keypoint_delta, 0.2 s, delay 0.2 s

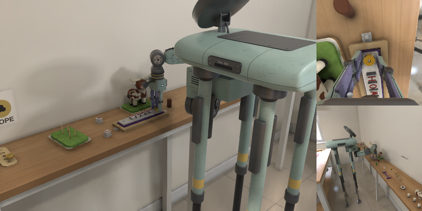R -6 647 1494, 0 100 -1, 54 -1 -84, 34. Base. Camera 1554, 0 40 92, 100 0 0

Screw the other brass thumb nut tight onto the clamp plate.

R526461533488500508510500494 B500500500
